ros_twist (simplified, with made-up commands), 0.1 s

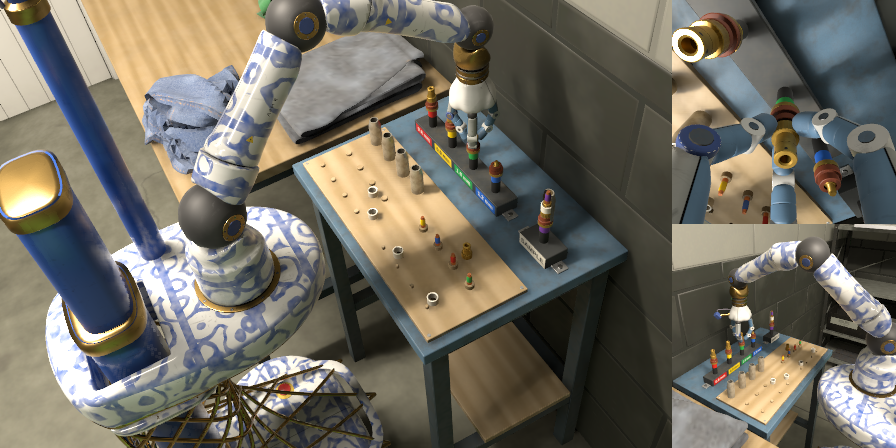R 595 52 105, 0 0 -100, 44 -90 0, 15, tips 0 -15 147, 14 7 146, -14 7 146. Base. Camera 0 -877 1101, 19 65 -74, 89 -43 -14

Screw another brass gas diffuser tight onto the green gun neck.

twist: {linear: {x: 0.000, y: 0.000, z: 0.000}, angular: {x: -0.04, y: -0.01, z: -2.26}}
gripper: {position: 0.000}
thumb: {thumb_x: 0.000, thumb_y: 0.000, thumb_z: 0.000}
index: {index_x: 0.000, index_y: 0.000, index_z: 0.000}
middle: {middle_x: 0.000, middle_y: 0.000, middle_z: 0.000}
cmd_vel: {linear: {x: 0.000, y: 0.000}, angular: {z: 0.00}}
